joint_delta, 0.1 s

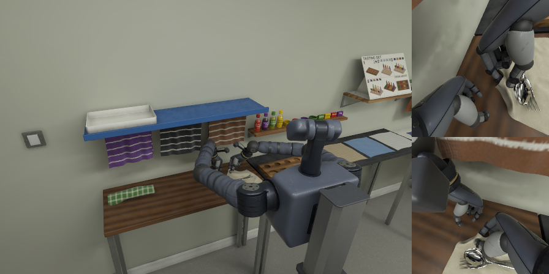R joints 77 19 -85 79 68 -54 75, 613 59 920, -23 49 -84, 97 3 -25, 0, tips 15 42 122, 17 53 124, 6 45 63, -10 43 56, -22 42 51. L joints 77 19 -78 50 87 -71 -12, 660 119 885, -32 11 -94, -69 65 31, 20, tips 15 -22 124, 15 -71 125, 6 -43 74, -10 -40 66, -21 -39 60. Torso joints 683. Base. Camera -568 616 1816, 84 -29 -45, -32 -95 -1

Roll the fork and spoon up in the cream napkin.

R499498502496505501497501t503524488i505476487m500500500r500500500l501499501 L496510503512500506516501t500500500i500500500m500500500r500500499l500500501 B500500500
